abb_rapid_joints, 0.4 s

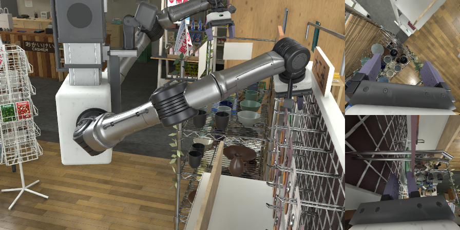R joints 131 41 -116 54 -52 88 -61, 632 -382 1645, 32 32 -89, -92 32 -22, 22. L joints 143 28 -123 54 -38 99 -54, 566 255 1734, 14 -30 -94, -97 -22 -8, 94. Torso joints 630. Base. Camera 160 -1319 1986, 12 92 -37, 99 -11 3
T_ROB_R: MoveAbsJ [131.4,41.3,-115.8,54.0,-52.2,87.6,-61.4], vmax, fine, tool0;
T_ROB_R: g_MoveTo 21.7;
T_ROB_L: MoveAbsJ [142.7,28.0,-123.0,54.2,-37.6,99.0,-53.6], vmax, fine, tool0;
T_ROB_L: g_MoveTo 94.0;
Set_torso [630.0];
Set_base [0.0,0.0,0.0];

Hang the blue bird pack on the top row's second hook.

T_ROB_R: MoveAbsJ [135.3,35.8,-116.2,54.0,-56.5,91.4,-70.6], vmax, fine, tool0;
T_ROB_R: g_MoveTo 61.7;
T_ROB_L: MoveAbsJ [142.7,28.1,-123.0,54.4,-37.7,98.9,-53.6], vmax, fine, tool0;
Set_base [-0.1,0.0,0.0];
